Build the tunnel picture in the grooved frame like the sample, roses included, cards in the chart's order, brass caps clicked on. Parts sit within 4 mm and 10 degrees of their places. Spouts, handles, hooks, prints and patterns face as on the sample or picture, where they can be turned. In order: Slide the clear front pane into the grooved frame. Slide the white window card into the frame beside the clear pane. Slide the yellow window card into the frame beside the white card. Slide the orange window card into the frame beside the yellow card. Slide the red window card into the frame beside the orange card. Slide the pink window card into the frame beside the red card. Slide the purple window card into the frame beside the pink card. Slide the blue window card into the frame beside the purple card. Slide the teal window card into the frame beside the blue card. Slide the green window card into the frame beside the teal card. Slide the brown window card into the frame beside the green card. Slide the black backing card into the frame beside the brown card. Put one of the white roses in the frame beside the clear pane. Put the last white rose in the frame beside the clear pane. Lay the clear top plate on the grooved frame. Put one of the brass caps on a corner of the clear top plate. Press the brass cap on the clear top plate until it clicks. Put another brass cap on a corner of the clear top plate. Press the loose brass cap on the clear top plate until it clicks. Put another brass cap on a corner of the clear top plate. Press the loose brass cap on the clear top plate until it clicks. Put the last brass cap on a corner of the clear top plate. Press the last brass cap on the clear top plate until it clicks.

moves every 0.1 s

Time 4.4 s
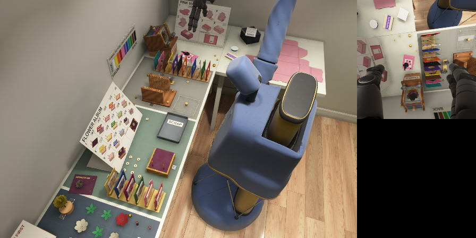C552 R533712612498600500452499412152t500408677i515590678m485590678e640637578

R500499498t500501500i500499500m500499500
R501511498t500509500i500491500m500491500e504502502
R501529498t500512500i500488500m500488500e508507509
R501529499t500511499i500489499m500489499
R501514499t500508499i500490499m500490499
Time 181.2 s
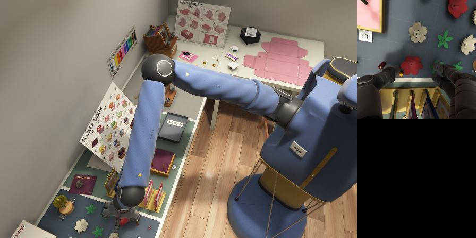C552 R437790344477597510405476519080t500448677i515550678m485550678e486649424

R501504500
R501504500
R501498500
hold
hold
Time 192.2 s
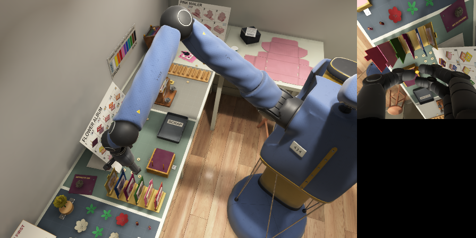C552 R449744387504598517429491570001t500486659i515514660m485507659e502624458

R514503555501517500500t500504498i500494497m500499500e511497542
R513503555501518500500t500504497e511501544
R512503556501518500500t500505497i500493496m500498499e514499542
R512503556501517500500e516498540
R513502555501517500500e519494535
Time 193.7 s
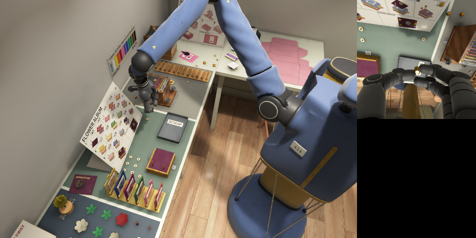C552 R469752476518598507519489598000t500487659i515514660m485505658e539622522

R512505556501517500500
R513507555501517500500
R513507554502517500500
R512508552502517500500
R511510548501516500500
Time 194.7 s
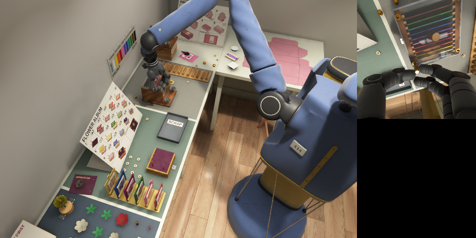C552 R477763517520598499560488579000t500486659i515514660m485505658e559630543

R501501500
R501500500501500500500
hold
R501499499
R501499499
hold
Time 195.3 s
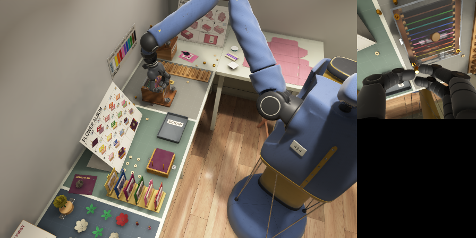C552 R477764518521598500560487579001t500486659i515513660m485506659e558630543

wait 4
R500499499
hold
hold
hold
R500501499
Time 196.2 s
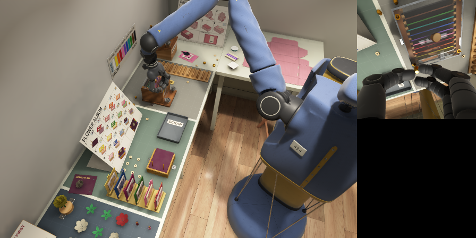C552 R477764517521598500560487579001t500486659i515513660m485506659e558630543

R498504498
R499505498
R500504499
R502502499
R503502499
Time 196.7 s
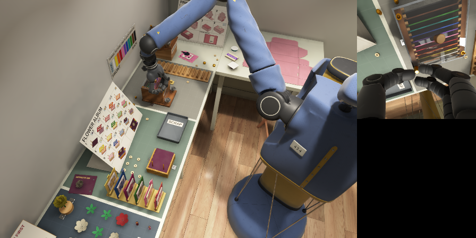C552 R476767517521598500560487579001t500486659i515513660m485506659e556632543

R502501499
R501501499
R501501499
R501502499
hold
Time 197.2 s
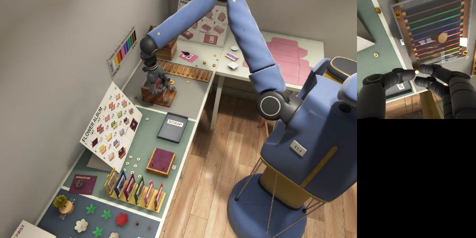C552 R477768517521598500560487579001t500486659i515513660m485506659e556632543

Rt500503498
Rt500504498i500494497
Rm500499500
Rt500503498i500495497
Rt500501499i500498499m500500499
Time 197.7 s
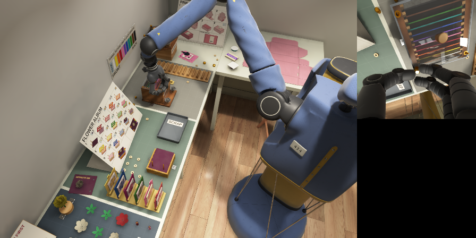C552 R477768517520598500560487579001t500486659i515514660m485506659e556633544

R501498500t500499500i500501500m500501500
Rt500497500i500502500m500503500
Rt500496500i500503500m500505501
R501498499t500495500i500504500m500505501
Rt500497500i500502500m500508501
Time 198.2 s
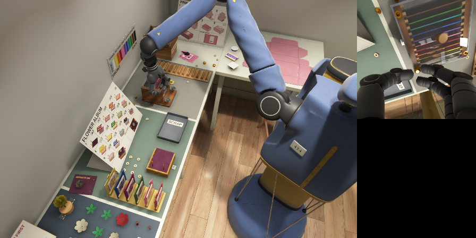C552 R476768516520598500560487579010t500481659i515518661m485511659e556633543

Rm500507501
hold
hold
hold
R501497500
R501496500500500501500
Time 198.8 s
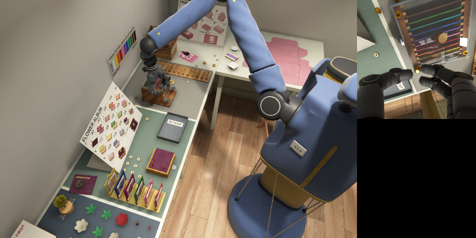C552 R476768517520598500560487579014t500481659i515518661m485517660e556632543

R502492499500500506500
R503489501500500511500
R506490511500500514500
R508496518500500513500
R506502513499500508500
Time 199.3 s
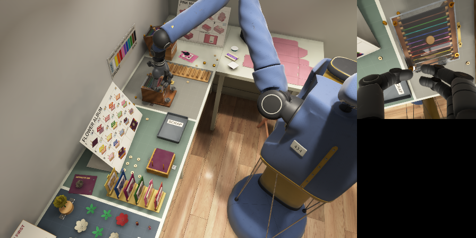C552 R478765521501600500561499579014t500481659i515518661m485517660e572631550

R502505504
R499507499500500501500
R500507499
R501509500
R501511500t500498503
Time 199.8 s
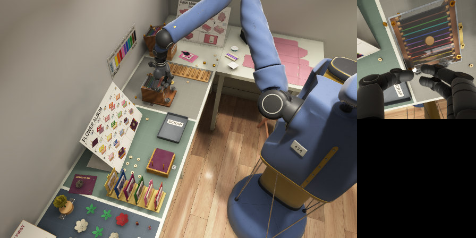C552 R478767521499600499561501579011t500483655i515518661m485517660e575633552

R501512501t500497505
R501512501t500496506
Rt500496507
Rt500495508
Rt500495509
Rt500494510
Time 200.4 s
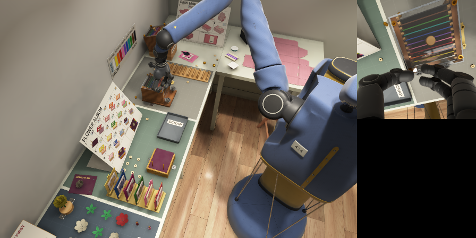C552 R478768521498600498561502579011t500484653i515518661m485517660e575634552

R502509502t500493511
R502501502t500493511
R500490501502502498500t500490512i500501500m500502500e495498497
R494480499502508498500
R486471496501514499500t500493505
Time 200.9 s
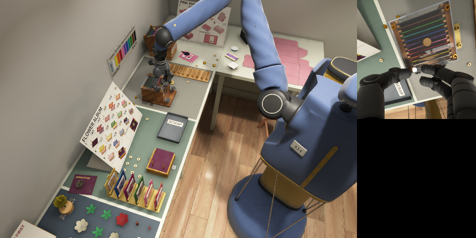C552 R477764522499600499565501576020t500475665i515519661m485518660e575632552

R477469493501517499500t500501497
R470474492501519499500t500505493i500500499
R464484492500519500500t500505493
R461491493500519500500t500503496
R460497493500519500500
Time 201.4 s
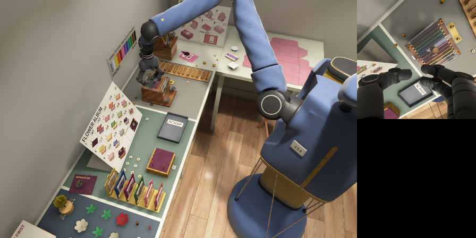C552 R460752519500600499587500550017t500479659i515519660m485519660e563632547

R461501492501519500500
R463507492501519501500
R465512493501519501500
R468517494500519501500
R472520495500518501500
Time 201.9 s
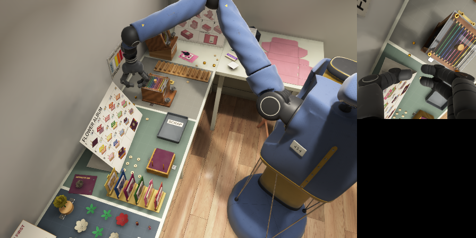C552 R440758515501600499599499516017t500479659i515519660m485519660e543642543

R479522496501517501500
R485521496501515501500
R492517498500509501500
R497511499
R500505500
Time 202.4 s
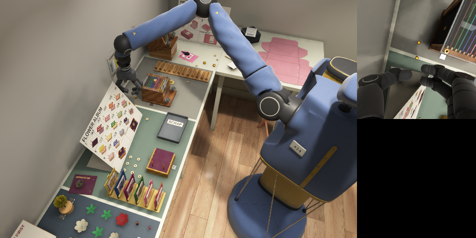C552 R432768514500600499600499495017t500479659i515519660m485519660e535651543

R501501500
R501499500
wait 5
R502498500
hold
hold
R503509501
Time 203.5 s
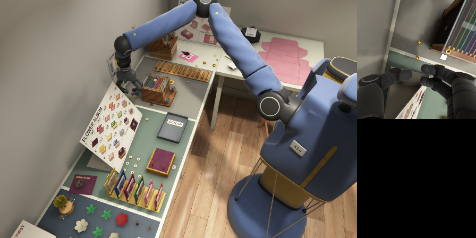C552 R432769514500600500600500495017t500479659i515519660m485519660e535651543

R505521502
R504533502
R502539500
R502538499
R502530500e489521502
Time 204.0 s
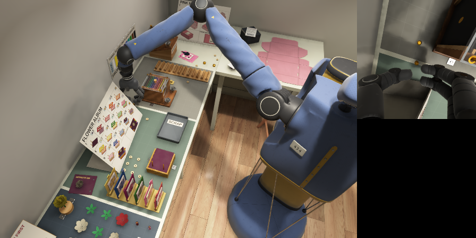C552 R433787514500600500600499495017t500479659i515519660m485519660e531659544

R502517500
R502506500
R501500500
hold
R501500500
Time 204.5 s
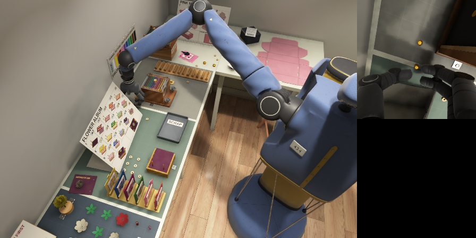C552 R433792514500600500600500495017t500479659i515519660m485519660e530662545

hold
hold
hold
R501499499
R501501499
R501504500
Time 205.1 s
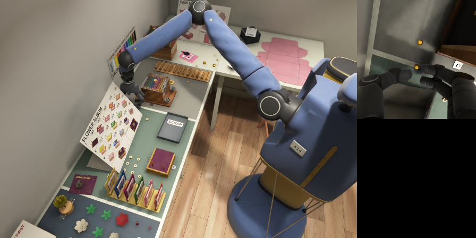C552 R432793514500600500600500495017t500479659i515519660m485519660e530662545

R501505500
R501504500
R501504500
R502504500
R502504500
